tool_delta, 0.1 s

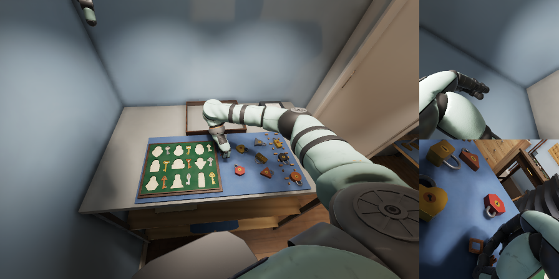R 76 548 384, 0 100 0, 42 0 -91, 0, tips 16 30 92, 17 39 89, 6 37 54. L -194 49 320, -18 98 7, 47 15 -87, 81, tips 13 10 103, 18 -89 104, 3 -90 105. Base. Head -22 45. Camera 564, 2 75 66, 100 -3 0

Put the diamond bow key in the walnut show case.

R500501506500500500500t499506497i500498500m500500500 L499500500 B500500500
